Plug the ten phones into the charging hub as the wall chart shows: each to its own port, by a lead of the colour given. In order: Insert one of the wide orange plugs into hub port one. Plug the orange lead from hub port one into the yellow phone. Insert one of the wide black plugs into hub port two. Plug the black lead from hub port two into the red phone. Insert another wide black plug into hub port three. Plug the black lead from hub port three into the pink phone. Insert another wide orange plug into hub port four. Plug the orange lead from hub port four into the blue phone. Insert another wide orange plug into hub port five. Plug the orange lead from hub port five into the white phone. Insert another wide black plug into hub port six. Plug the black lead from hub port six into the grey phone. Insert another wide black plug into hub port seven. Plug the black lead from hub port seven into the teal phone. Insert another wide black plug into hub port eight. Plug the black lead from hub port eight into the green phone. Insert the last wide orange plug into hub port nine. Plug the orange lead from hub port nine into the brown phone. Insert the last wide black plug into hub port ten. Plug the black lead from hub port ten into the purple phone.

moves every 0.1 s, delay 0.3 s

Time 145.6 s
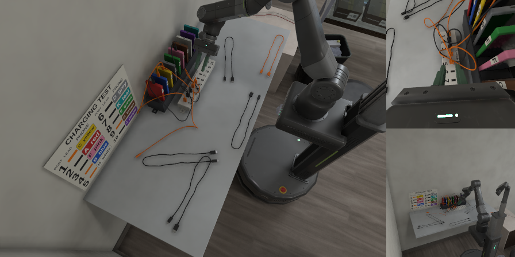C563 R508720443472578445411500545023e576610435

R520500466515520488500
R517500469512520489508
R514499470510520490500
R511499469508522490500
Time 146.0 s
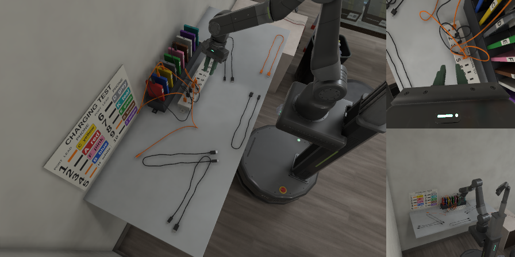C563 R518714430479595475425501567023e591596415

R508500467506524489500
R503500464505526490500
R498499460503530492500
R493499458501533495500
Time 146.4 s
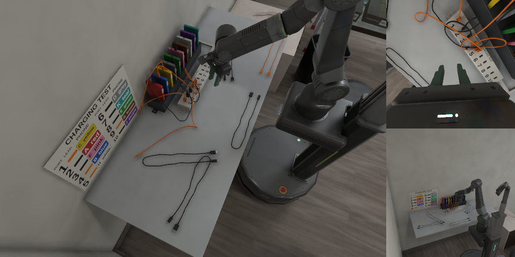C563 R523714416490599494451500587031e596593404

R488499459499536498500
R484500459499537499500
R483501459499537500500
R483502460499538500500
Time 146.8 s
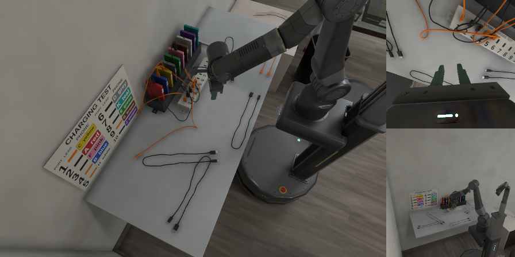C563 R521714399499600501495499600031e592595395

R483503460499539501500
R484505460499539501500
R484507460499539500500
R482508460498539499500
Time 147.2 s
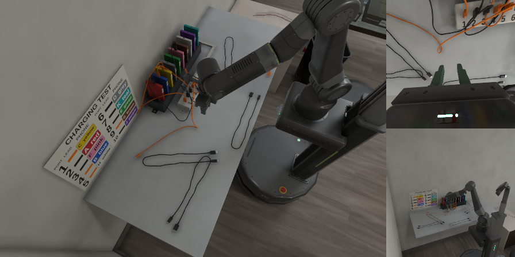C563 R513715381500600500551500586031e586598387

R479509461496538499500
R476509466491537498500
R472508472484536497500
R467507479479534499500
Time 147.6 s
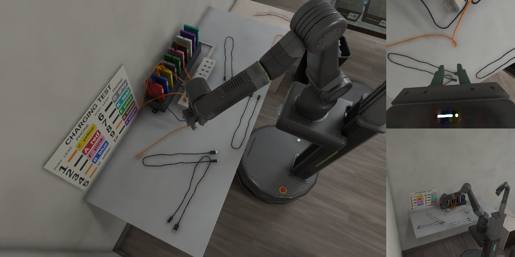C563 R504718363501600499590500543031e579605378

R463505486476532501500
R461504491474530504500
R460504496474529508500
R458503498474528511500
